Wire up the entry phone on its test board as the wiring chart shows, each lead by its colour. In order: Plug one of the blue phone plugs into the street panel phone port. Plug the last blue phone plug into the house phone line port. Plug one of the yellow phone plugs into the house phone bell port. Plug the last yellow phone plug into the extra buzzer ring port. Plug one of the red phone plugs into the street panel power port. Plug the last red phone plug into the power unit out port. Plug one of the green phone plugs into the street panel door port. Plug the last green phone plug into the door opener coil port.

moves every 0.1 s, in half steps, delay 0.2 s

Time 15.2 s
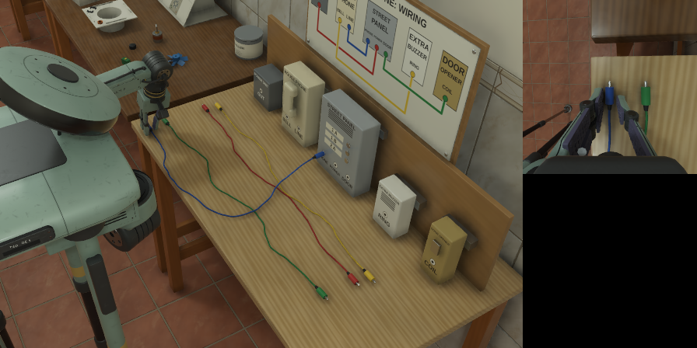C543 R419806630479597515585510551022e363754562

hold
hold
hold
hold
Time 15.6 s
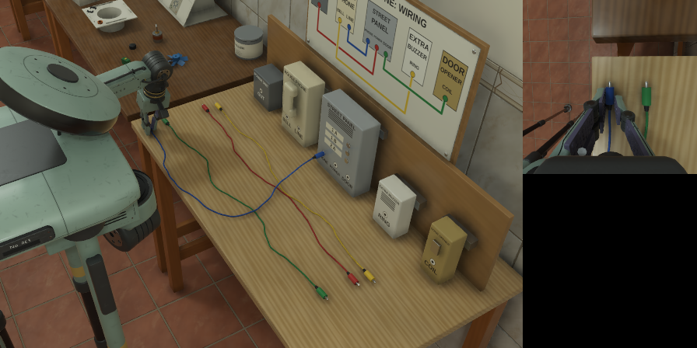C543 R419806630479597515585510552013e363754562

hold
R499478502502510505500e503480495
R504454500502522508500e506470494
R524442493503534511500e514464499
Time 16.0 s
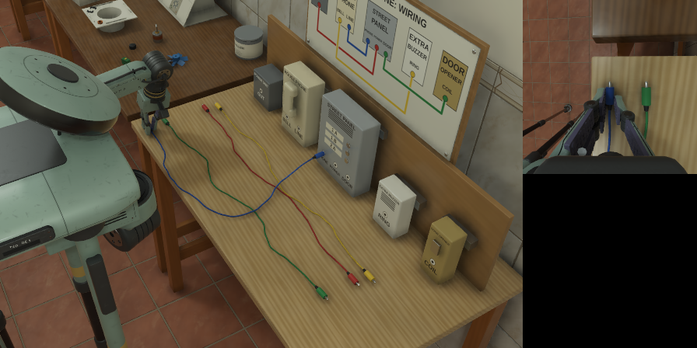C543 R419804630478596516586511549013e363752562

R550448484504542514500e525464509
R584466476505548516500e540466522
R606486470504548518500
R617496467504550518500
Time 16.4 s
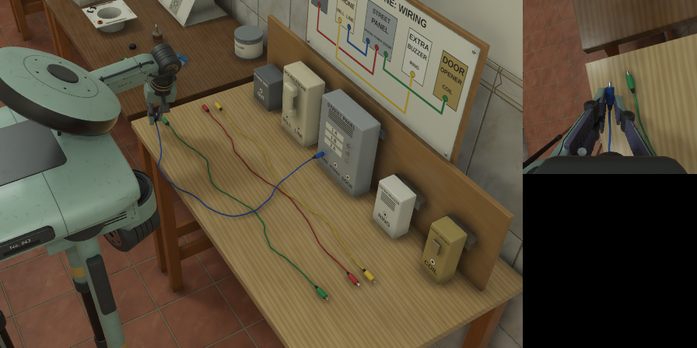C543 R430794627475593526596519522013e368745564

R617496467505550516500
R615496466505550516500e573478538
R617498467505550516500e578488541
R620498466505550516500e584508547
